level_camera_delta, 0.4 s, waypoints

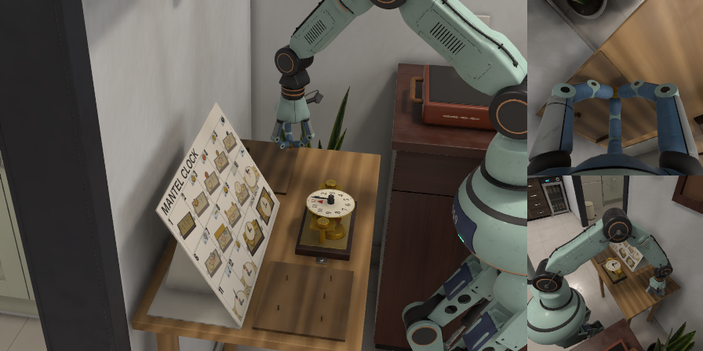R 73 982 1632, -1 100 0, 14 0 -99, 9, tips 0 -12 132, 11 6 132, -11 6 133. Base. Camera 1816, 0 55 83, 100 0 0

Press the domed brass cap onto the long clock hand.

R510422456500500500491t500502498i496498497m504498497 B500500500
